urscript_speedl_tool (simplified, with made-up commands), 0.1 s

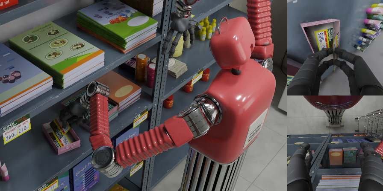R 218 937 1439, 0 100 0, -65 0 -76, 126, tips 18 -74 147, 18 74 147, -18 74 147, -18 -74 147. L -246 1308 1331, -62 78 -5, -71 -59 -39, 0, tips 18 3 145, 18 -6 146, -18 -7 146, -18 3 145. Camera 2294, 5 64 76, 100 -8 0

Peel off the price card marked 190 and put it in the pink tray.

right: speedl(in_tool([0.000, 0.000, 0.000, 0.00, 0.00, 0.00]), a=5)
right: rq_move(0)
right: set_thumb([0.000, 0.000, 0.000])
right: set_index([0.000, 0.000, 0.000])
right: set_middle([0.000, 0.000, 0.000])
right: set_ring([0.000, 0.000, 0.000])
left: speedl(in_tool([0.008, -0.025, 0.082, 0.30, 0.05, -0.11]), a=5)
left: rq_move(255)
left: set_thumb([0.000, 0.000, 0.000])
left: set_index([0.000, 0.000, 0.000])
left: set_middle([0.000, 0.000, 0.000])
left: set_ring([0.000, 0.000, 0.000])
